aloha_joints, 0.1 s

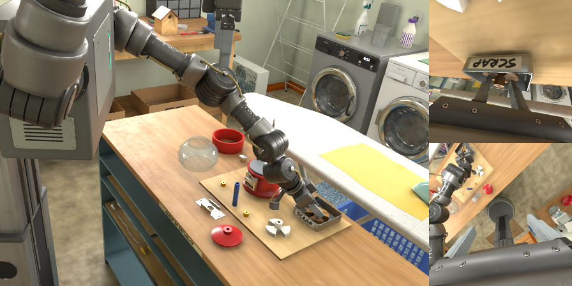R joints 161 9 -124 113 -40 56 -161, 379 -78 579, 0 0 -100, 0 -100 0, 110. L joints 65 1 -114 40 -23 -32 -50, 744 108 42, 70 6 -71, -9 100 0, 36. Torso joints 868. Base. Camera 283 -896 828, 11 87 -49, 99 -7 8
[1.137, 0.014, -1.982, 0.700, -0.410, -0.562, -0.866, 0.33, 2.801, 0.158, -2.156, 1.981, -0.701, 0.978, -2.805, 1.00, 0.868, 0.000, 0.000, 0.000]

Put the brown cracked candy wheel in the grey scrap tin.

[1.137, 0.013, -1.982, 0.699, -0.409, -0.560, -0.866, 0.33, 2.801, 0.158, -2.157, 1.980, -0.701, 0.979, -2.806, 1.00, 0.868, 0.000, 0.000, 0.000]
